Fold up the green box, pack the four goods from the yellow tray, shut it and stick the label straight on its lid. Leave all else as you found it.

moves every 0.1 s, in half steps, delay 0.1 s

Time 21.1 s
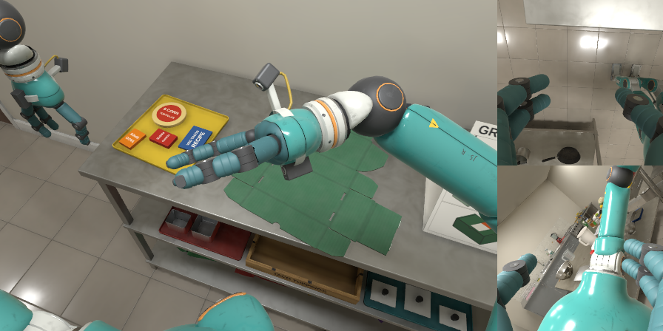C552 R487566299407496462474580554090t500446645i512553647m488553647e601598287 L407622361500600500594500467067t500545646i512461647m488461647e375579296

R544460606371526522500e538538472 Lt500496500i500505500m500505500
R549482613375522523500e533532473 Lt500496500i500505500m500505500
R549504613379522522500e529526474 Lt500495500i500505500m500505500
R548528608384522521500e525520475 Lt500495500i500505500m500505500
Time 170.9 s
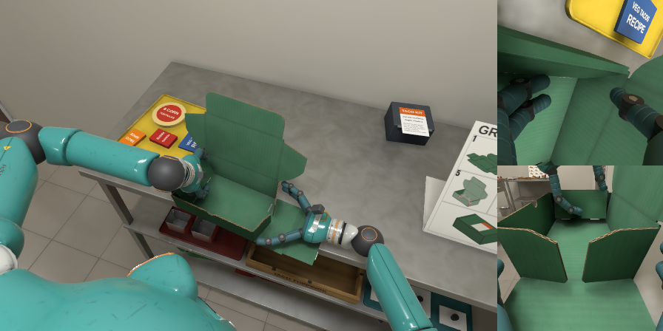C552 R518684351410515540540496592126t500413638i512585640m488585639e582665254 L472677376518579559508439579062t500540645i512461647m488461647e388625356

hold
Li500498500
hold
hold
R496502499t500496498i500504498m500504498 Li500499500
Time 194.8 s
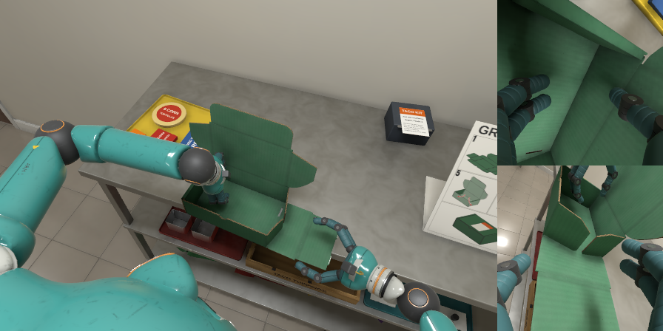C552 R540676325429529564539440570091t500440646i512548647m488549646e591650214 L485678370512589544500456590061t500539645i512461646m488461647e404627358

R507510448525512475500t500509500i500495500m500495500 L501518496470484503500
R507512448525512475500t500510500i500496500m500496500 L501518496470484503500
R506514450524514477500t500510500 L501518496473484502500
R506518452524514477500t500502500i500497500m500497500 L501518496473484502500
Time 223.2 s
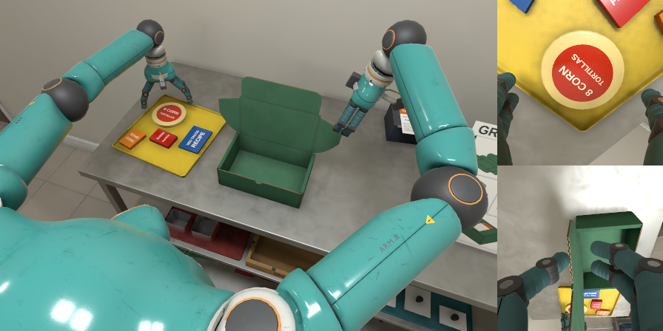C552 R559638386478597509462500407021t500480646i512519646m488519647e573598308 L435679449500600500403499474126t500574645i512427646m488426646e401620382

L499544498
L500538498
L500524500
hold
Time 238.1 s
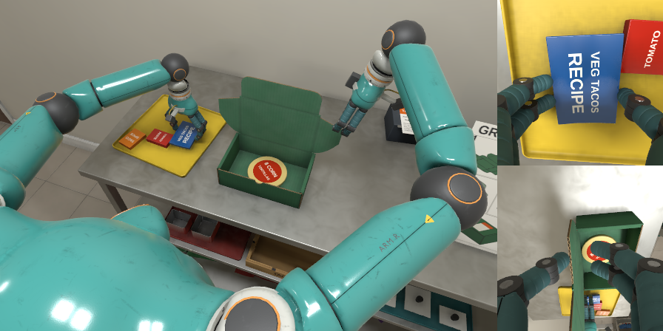C552 R559638387478597509462500407021t500480646i512519646m488519647e573598308 L455684424500600500408500539065t500548645i512464647m488467646e393628381

L546442439500498500500
L558450422498496500500
L567456418498496501500
L575462422e549482502
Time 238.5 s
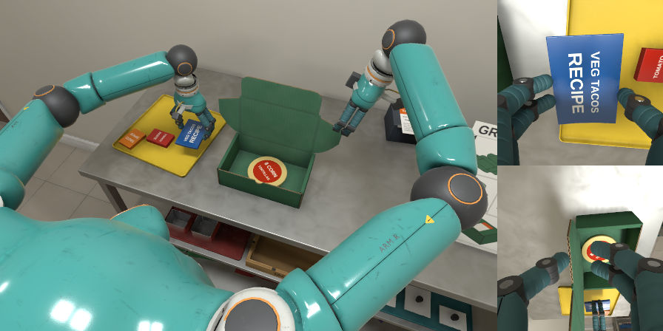C552 R559638386478597510462500407021t500480646i512519646m488519647e573598308 L465671410500600500407500537065t500548645i512464647m488467646e395623382

L586472435500498500500
L600484452
L611494465498498500500
L616498473498498500500
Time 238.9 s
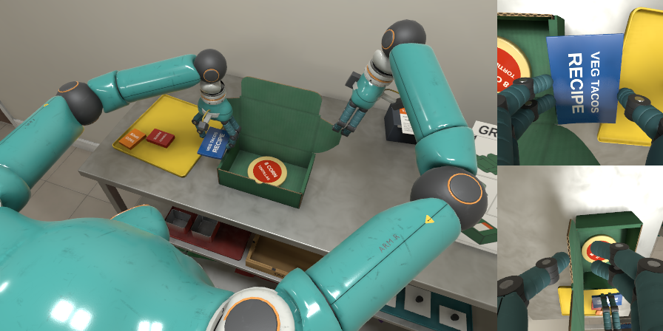C552 R559638386478597510462500407021t500480646i512519646m488519647e573598308 L484666397500600500407500536065t500548645i512464647m488467646e409620381

L617502475500498500500
L615504477500498498500
L600516477
L578534484
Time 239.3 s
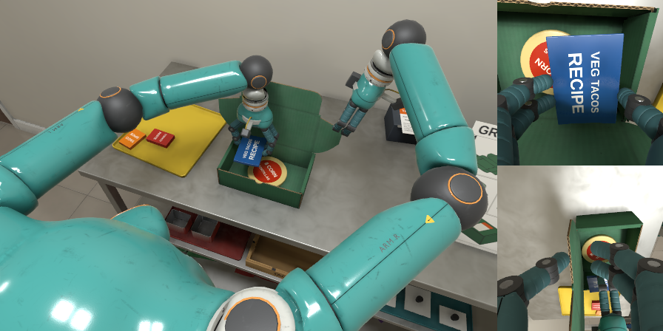C552 R559638386478597510462500407021t500480646i512519646m488519647e573598308 L509667391500600499406500535065t500548645i512464647m488467646e434617373

L549556492
L525574498
L508578500
L502562500
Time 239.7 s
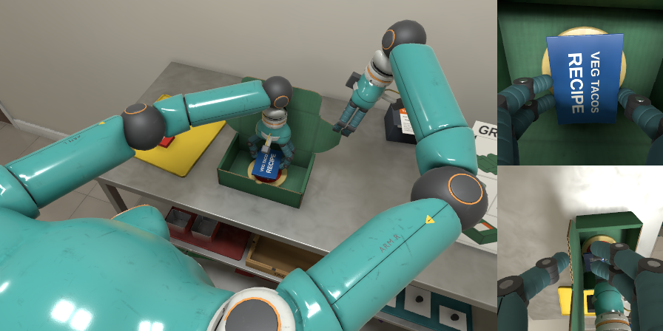C552 R559638386478597509462500407021t500480646i512519646m488519647e573598308 L518680389500600499406500535065t500548645i512464647m488467646e448619363

L500538500502498500500t500497500i500503500m500503500
Lt500499500i500500501m500500501
L500504500t500501500i500499500m500499500
Lt500502500i500497500m500497500
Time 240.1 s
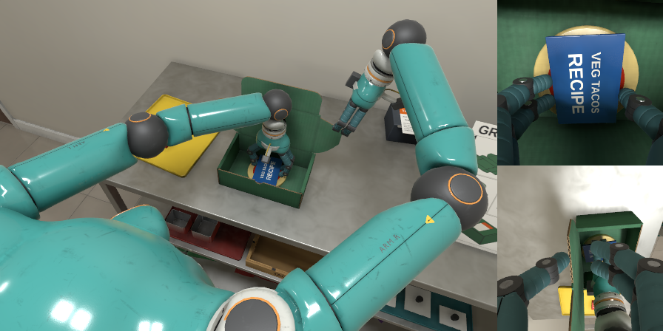C552 R559638386478597510462501407021t500480646i512519646m488519647e573598308 L518686389500600500406500534067t500549645i512464647m488465647e449624361

Lt500504500i500496500m500496499
L500502500500500500500t500505500i500488500m500490500
Li500486500m500488500
Lt500499500i500486500m500491500
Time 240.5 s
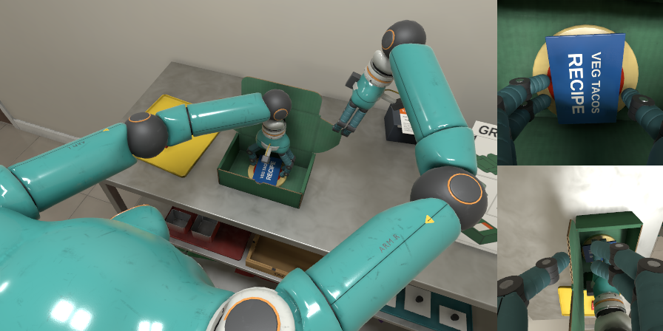C552 R559638386478597509462500407021t500480646i512519646m488519647e573598308 L518686389500600500406500534078t500553645i512459647m488459647e448624362

Lt500496500i500490499
Lt500495500i500494499
Li500502500
Li500505500
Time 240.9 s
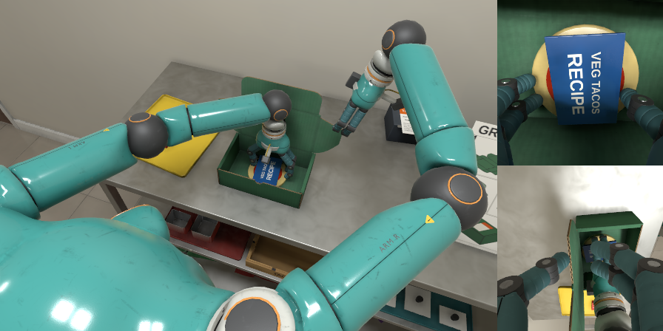C552 R559638386478597509462500407021t500480646i512519646m488519647e573598308 L518686389500600500406500534084t500550645i512447646m488452646e448624362

Lt500497500i500503501m500502500
Lt500493500i500504501m500505500
Lt500499500m500501500
Lt500502500i500501500m500499500
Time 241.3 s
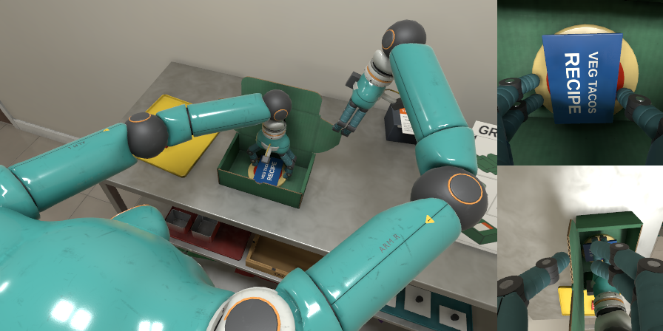C552 R559638386478597510462500407021t500480646i512519646m488519647e573598308 L518686389500600500406500534076t500546645i512451647m488454646e448624362

L498502501i500501500
L496474501
L493428502
L483402504500496500500t500495500i500499500m500505500e474450529
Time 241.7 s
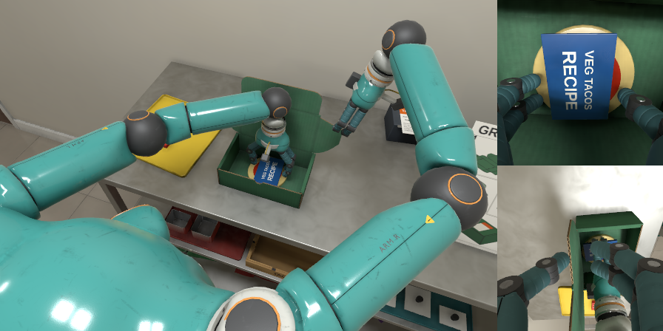C552 R559638386478597509462500407021t500480646i512519646m488519647e573598308 L518682389500600500406500534079t500549645i512452647m488453646e448623362

L459414507500486500500
L427444511498470500500m500505500
L394476519498454500500t500498500
L374496525498446500500t500497500i500503500m500503500
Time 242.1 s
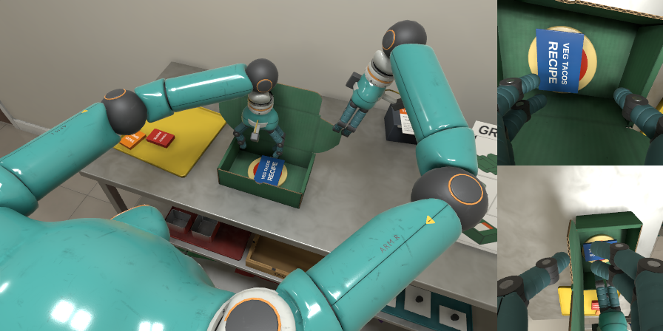C552 R559638386478597509462500407021t500480646i512519646m488519647e573598308 L506666391500600500402500519073t500544645i512451647m488457646e437617371

L366502525498442500500t500487499i500511500m500510500e368522544
L370504528498440500500t500499500i500504500m500501500e371500532
L370508534500438502500t500503500i500504500m500498500e376496519
L378512542498440501500e391504506
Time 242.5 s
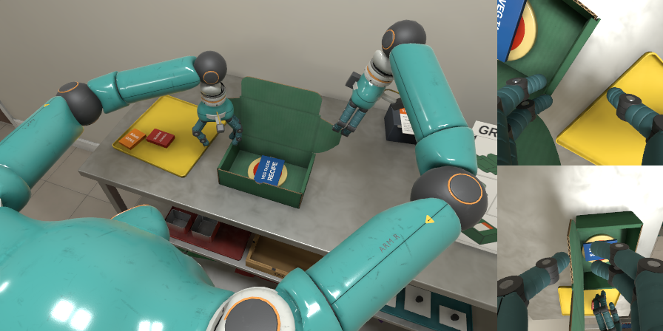C552 R559638386478597510462500407021t500480646i512519646m488519647e573598308 L478667398501600501403501476061t500538645i512457647m488462647e409620381

L384516552498440500500
L387518559500438500500
L389518559500440502500
L390518562500438500500
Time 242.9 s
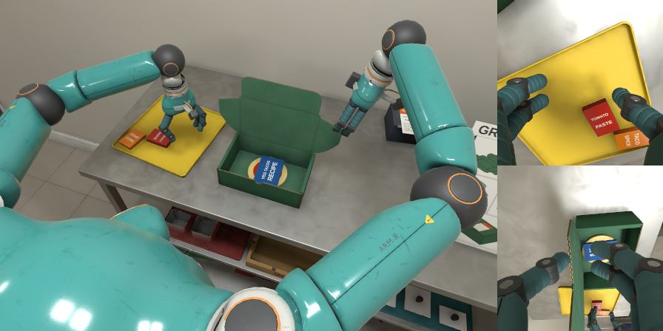C552 R559638386478597509462500407021t500480646i512519646m488519647e573598308 L454670410500600500424500435067t500542645i512458647m488459646e387622382

L392518562500438500500
L414514547500454500500
L457506523500478500500
hold
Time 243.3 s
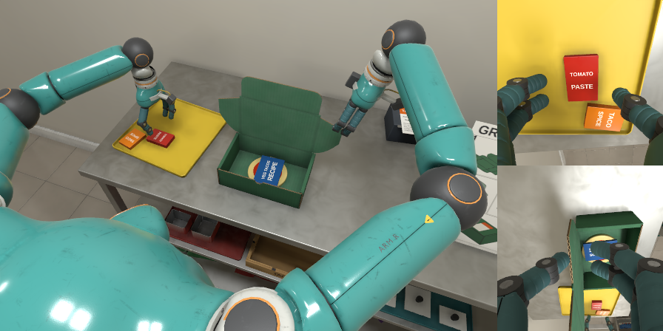C552 R559638386478597510462500407021t500480646i512519646m488519647e573598308 L434673421500600500453500412067t500543645i512458647m488459646e373623379

hold
hold
hold
L496528499500496500500
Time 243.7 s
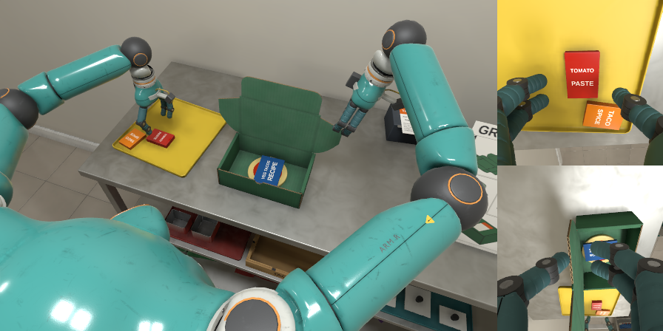C552 R559638386478597509462500407021t500480646i512519646m488519647e573598308 L434673421500600500454500411067t500543645i512458647m488459646e372623379

L490554500500490500500
L490562500500490500500
L494552501500492500500e495518495
L498544500
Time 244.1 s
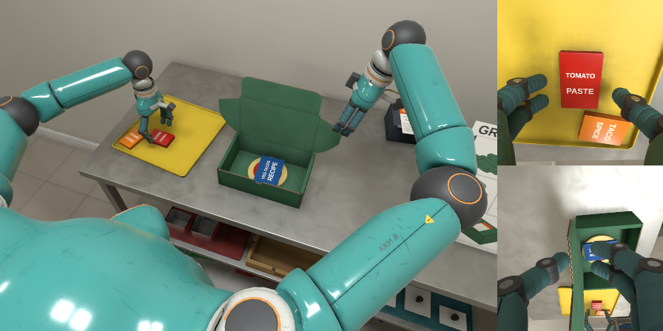C552 R559638386478597509462500407021t500480646i512519646m488519647e573598308 L432683421500600500459500409067t500543645i512458647m488459646e371628378

L500536500
L500522500
L500508500
hold
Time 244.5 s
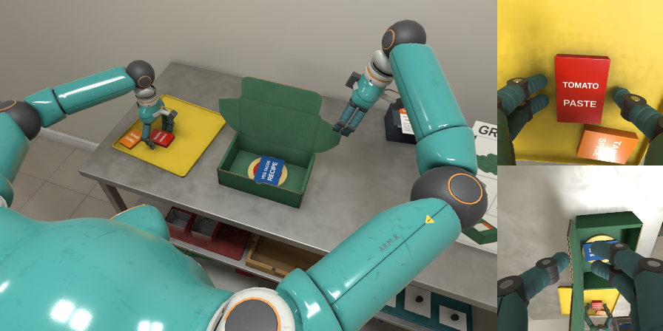C552 R559638386478597510462500407021t500480646i512519646m488519647e573598308 L432689421500600500460500408067t500543645i512459647m488459646e371630377

Lt500496500i500504500m500504500
Lt500495500i500505500m500505500
Lm500505500
Lt500495500i500505500m500505500
Lt500495500i500505500m500505500
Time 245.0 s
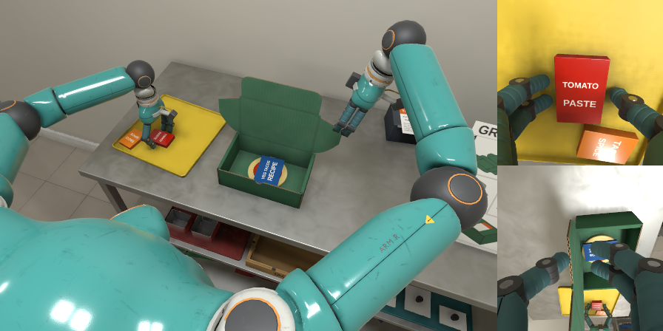C552 R559638386478597509462500407021t500480646i512519646m488519647e573598308 L432689421500600500460500408060t500539645i512461647m488463646e371630377

Lt500495500i500505500m500505500
Lt500495500i500505500m500505500
Lt500495500i500505500m500505500
Lt500495500i500505500m500505500
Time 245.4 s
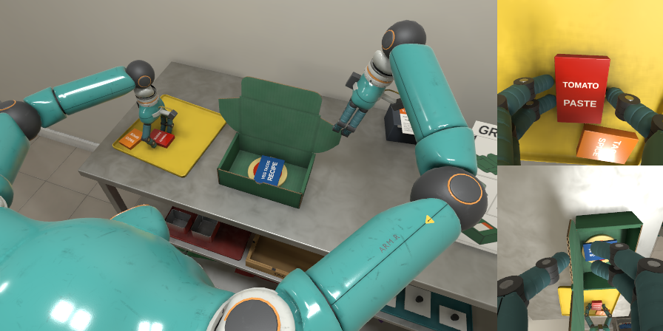C552 R559638386478597509462500407021t500480646i512519646m488519647e573598308 L432689421500600500460500408051t500535645i512466647m488469647e371630377

Lt500495500i500505500m500501500
Lt500501500i500505500
Lt500501500i500501500
Lt500496499i500502499m500503499
Lt500492499i500504499m500505499
Lm500505499
hold
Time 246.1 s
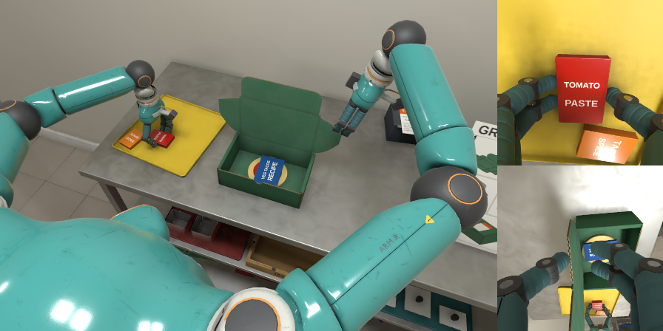C552 R559638386478597509462500407021t500480646i512519646m488519647e573598308 L432689421500600500460500408046t500534645i512470646m488470646e371630377

hold
L502472500t500493499
L507444496500502500500
L529434484502516500500
L553446470500532500500
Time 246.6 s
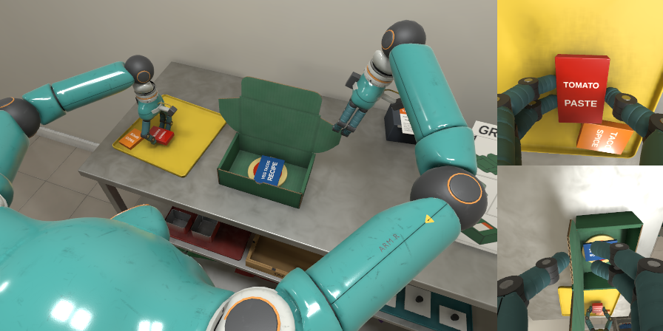C552 R559638387478597509462500407021t500480646i512519646m488519647e573598308 L432684421500600500460500408046t500533645i512470646m488470646e371628378

L576458457500546500500
L595466447500556500500
L602470445500562502500
L602470445500560502500
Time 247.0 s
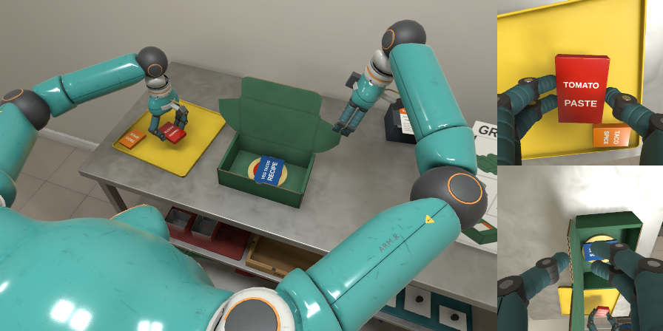C552 R559638386478597509462500407021t500480646i512519646m488519647e573598308 L448674412500600500433500426045t500533645i512470646m488470646e380624381

L602470445498560500500e580480511
L604474447498560500500
L606482456500556500500
L612488464500554500500
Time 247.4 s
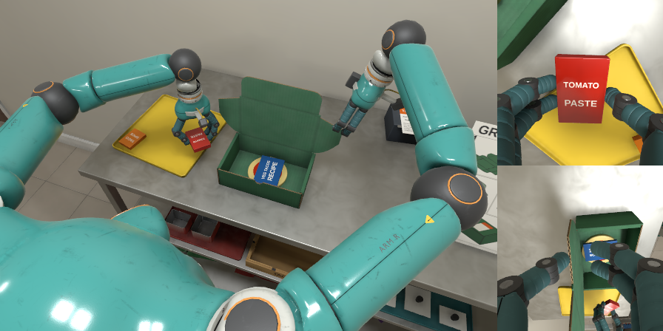C552 R559638386478597509462500407021t500480646i512519646m488519647e573598308 L469668400500600500407500462045t500533645i512470646m488470646e398621383

L616494473500552500500
L617498477500552498500
L616500479500552498500
L614504481500550500500
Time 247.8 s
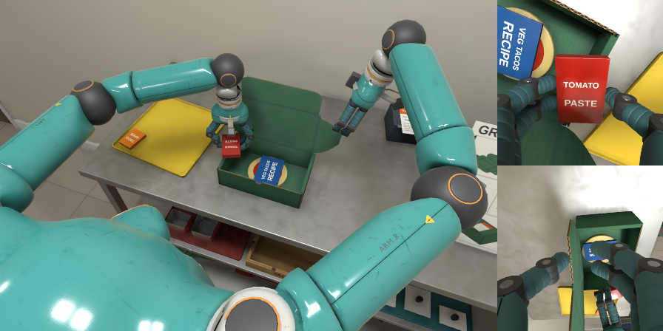C552 R559638386478597509462500407021t500480646i512519646m488519647e573598308 L494666393500600500400500501045t500533645i512470646m488470646e421618379

L599518483500542500500
L573536487502530499500
L543560494502516499500
L519574498
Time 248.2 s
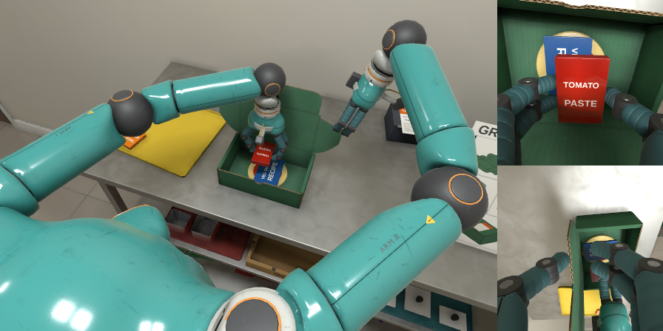C552 R560638386478597509462500407021t500480646i512519646m488519647e573598308 L514670388499600500405500532045t500533645i512470646m488470646e443616368

L504568499
L502550500t500495499
L500526502t500498500i500501500m500501500
Lt500501500i500499500m500499500
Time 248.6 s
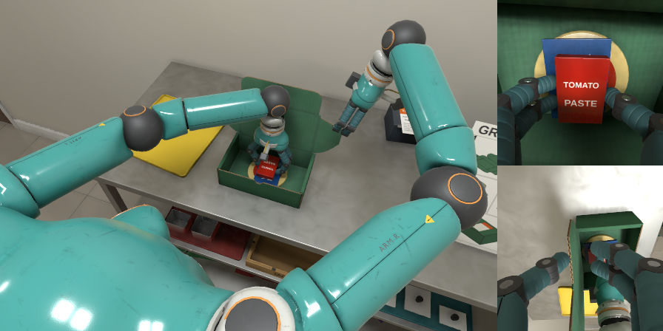C552 R559638387478597509462500407021t500480646i512519646m488519647e573598308 L517683388500600500406500534045t500533645i512470646m488470646e446622364

Lt500502500i500497500m500497500
Lt500503500i500496500m500496500
Lt500504500i500495500m500495500
Lt500505500i500492501m500492501
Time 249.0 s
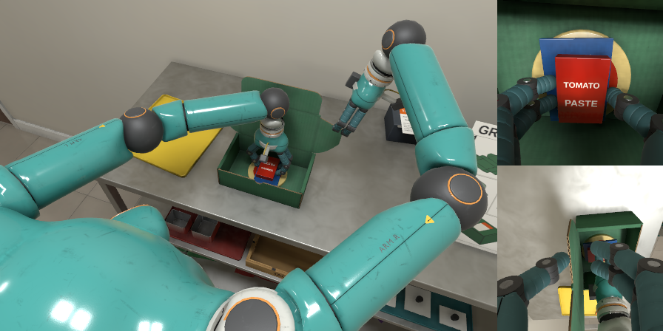C552 R559638386478597509462500407021t500480646i512519646m488519647e573598308 L517684388500600500406500534049t500535646i512469646m488469646e446623364

Lt500503500i500491501m500491501
Li500492501m500491501
Li500493501m500493500
L500504498m500494500
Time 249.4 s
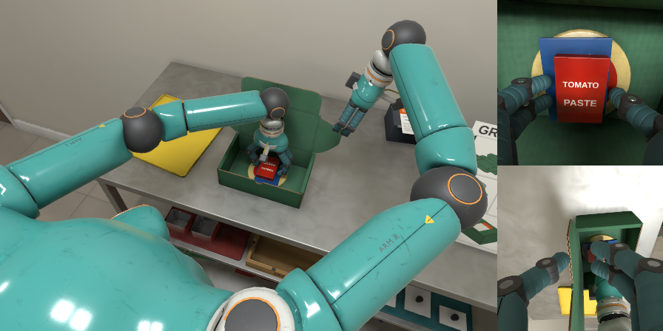C552 R559638386478597509462500407021t500480646i512519646m488519647e573598308 L517684388500600500406500534060t500539646i512462646m488462647e446623364

Lm500499500
Lm500503500
hold
Lm500503500
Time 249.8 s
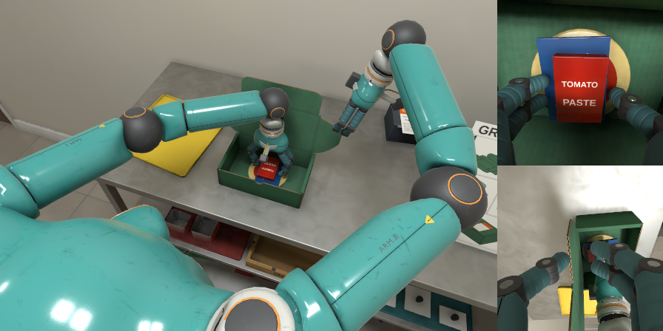C552 R559638386478597509462500407021t500480646i512519646m488519647e573598308 L517684388501600500406501534062t500539646i512460646m488459647e446623364

hold
hold
L496456501i500498501e494470509
L487410503t500504500i500495500m500498500
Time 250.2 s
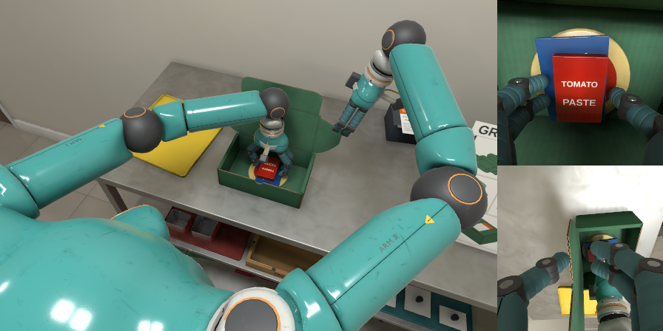C552 R559638386478597509462500407021t500480646i512519646m488519647e573598308 L517684388501600500406501534062t500539646i512460647m488461647e446623364

L463404509500502500500i500499500
L434436511500504502500t500503500
L400468521500506502500i500502500
L378490526500508500500
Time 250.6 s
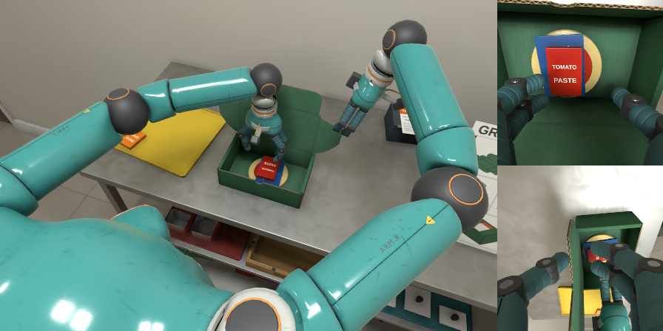C552 R559638386478597510462500407021t500480646i512519646m488519647e573598308 L509668390500600500406500535067t500542646i512457647m488459647e437615372

L368504527498510500500e365514545
L368504527498508501500
L369504530498508501500
L373510533498508501500
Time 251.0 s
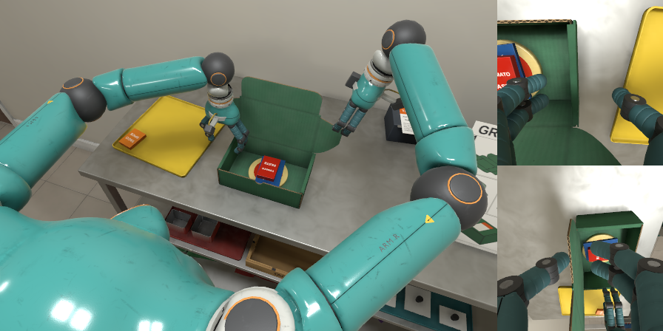C552 R559638386478597510462500407021t500480646i512519646m488519647e573598308 L482666396501600501409500541067t500543646i512458647m488459647e409618382

L374512535500508502500
L376512537500506502500
L380512537500506502500
L379514538500506500500
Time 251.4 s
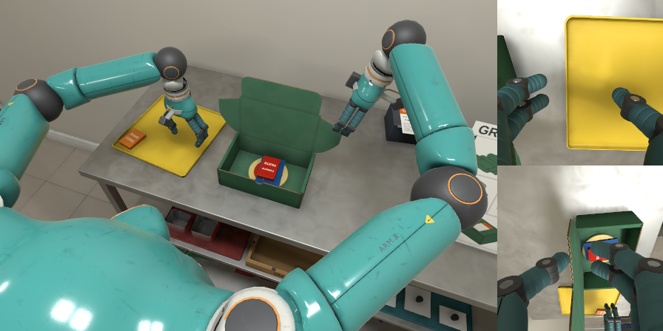C552 R559638386478597510462500407021t500480646i512519646m488519647e573598308 L455668404500600500411500546067t500543646i512458647m488459647e384619382

L382514537500506500500
L380514537500506502500e415486469
L379514538500506502500
L388512536500506500500
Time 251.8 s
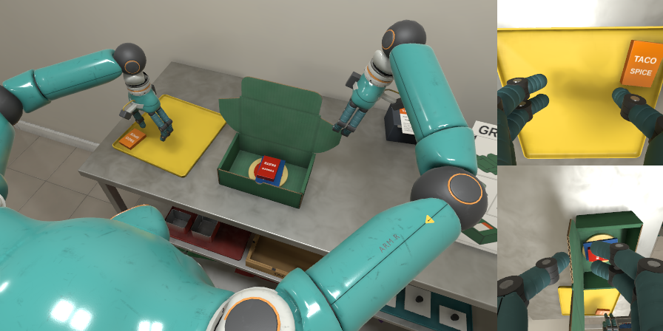C552 R559638386478597510462500407021t500480646i512519646m488519647e573598308 L430671412500600500413500550067t500543646i512458647m488459647e364618377

L431510522
L475502508
hold
hold
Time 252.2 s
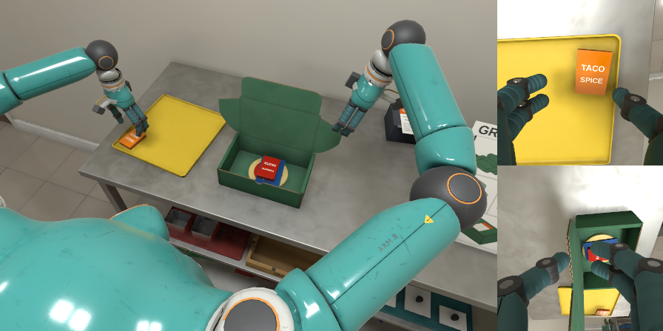C552 R559638386478597509462500407021t500480646i512519646m488519647e573598308 L414673418501600500415500552067t500543646i512458647m488459647e354617372

hold
hold
L495524503500502500500t500498500i500501500m500502500
L490546508500504500500t500489499i500508499m500508499
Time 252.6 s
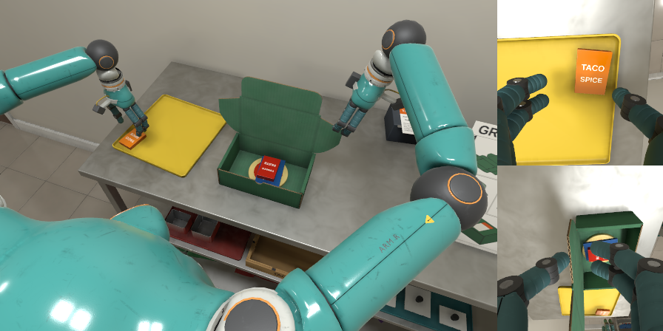C552 R559638386478597509462500407021t500480646i512519646m488519647e573598308 L414673418500600500415500552067t500543646i512458647m488459647e354617372

L487554509500504500500t500497500i500502500m500502500
L487548509500504500500t500488498i500510499m500510499
L493540504t500503500i500499500m500498500
L498532501
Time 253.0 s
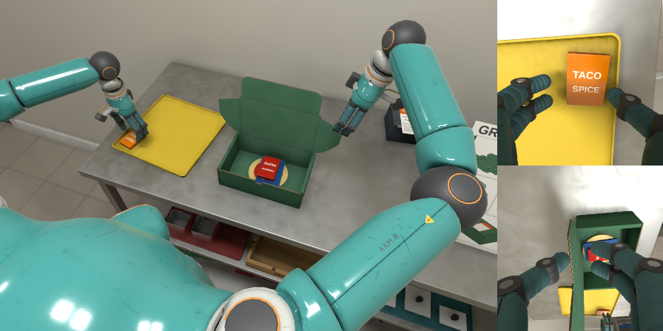C552 R559638386478597509462500407021t500480646i512519646m488519647e573598308 L412683420500600500416500555055t500535645i512463647m488464646e354621371

L502518500
hold
L508502494
L515500489t500502500
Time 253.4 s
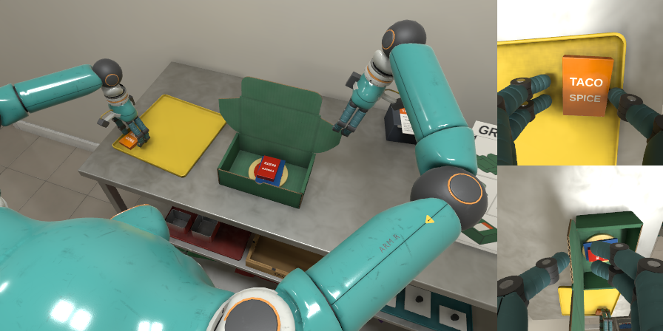C552 R559638386478597510462500407021t500480646i512519646m488519647e573598308 L412687420500600500416500555059t500538645i512462647m488462646e354623371

L522500487
L521500489
L512500493
L503498497t500502500i500497500m500497500
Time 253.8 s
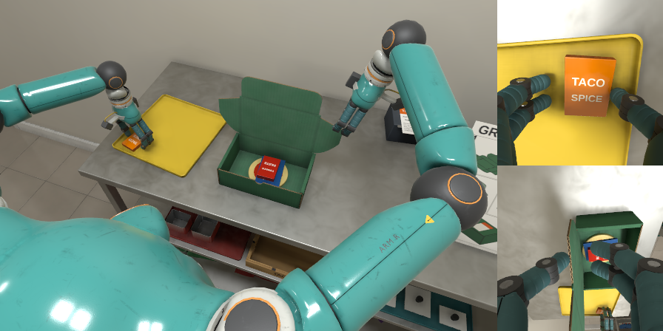C552 R559638386478597509462500407021t500480646i512519646m488519647e573598308 L415687417500600500416500555061t500540645i512462647m488462646e356624372

L493482502
L488468507i500498500
L492474506
L498490501
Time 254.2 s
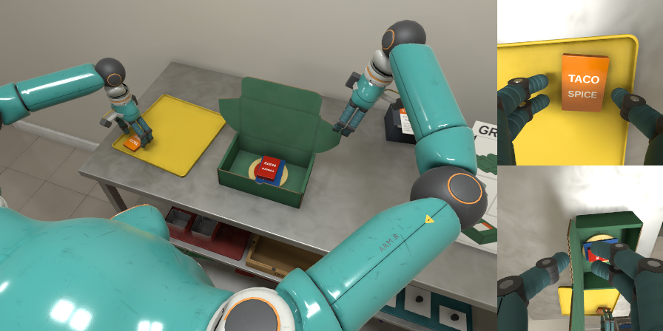C552 R559638386478597509462500407021t500480646i512519646m488519647e573598308 L415684418500600500416500555065t500542645i512460647m488459646e355622372

hold
hold
L498514501
L498526501500502500500
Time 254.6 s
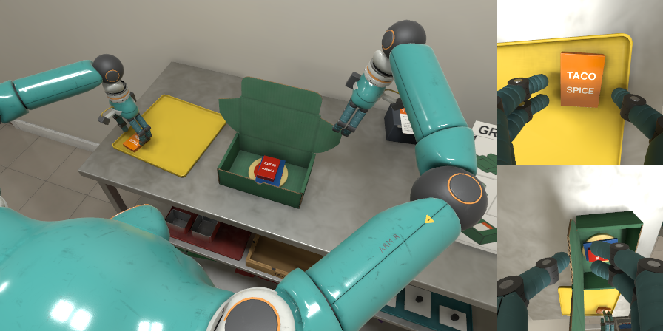C552 R559638386478597509462500407021t500480646i512519646m488519647e573598308 L414683418500600500416500555065t500542645i512460647m488459646e355622372

L498534500500504500500
L500530500
L500520500
hold
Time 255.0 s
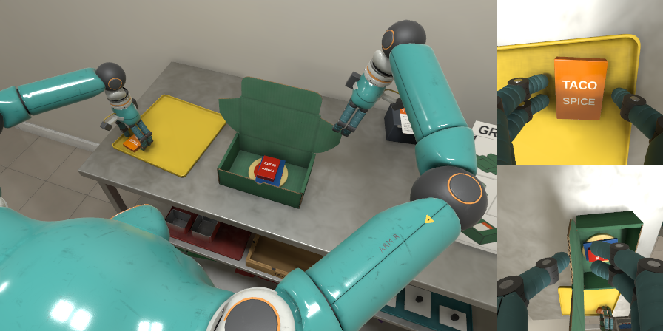C552 R559638386478597509462500407021t500480646i512519646m488519647e573598308 L414689418500600500417500556065t500542645i512460646m488459646e355625371

hold
Lt500496500i500504500m500504500
Lt500495500i500505500m500505500
Lt500495500
Lt500495500i500505500m500505500
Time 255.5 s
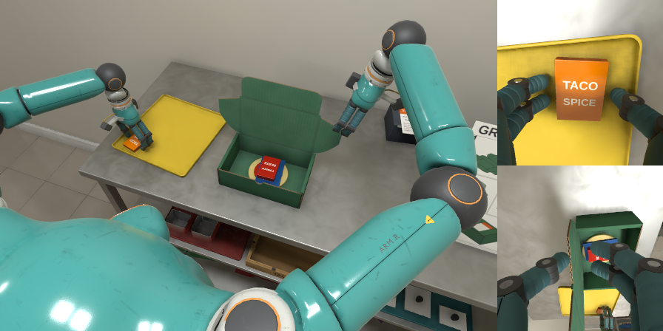C552 R559638386478597509462500407021t500480646i512519646m488519647e573598308 L414689418501600500417501556061t500539645i512461646m488461646e355625371

Lt500495500i500505500m500505500
Lt500495500
L498504500t500495500i500505500m500505500
Lt500496500
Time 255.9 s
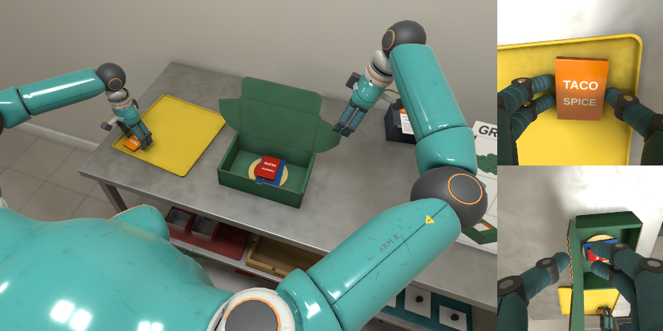C552 R559638386478597509462500407021t500480646i512519646m488519647e573598308 L414689418501600500417501556052t500534645i512464646m488465646e355625371

Lt500496500i500504500m500505500
Lt500501500i500504500m500500501
Lt500501500
Lt500497500i500500501m500501500
Lt500493499i500502500m500504500
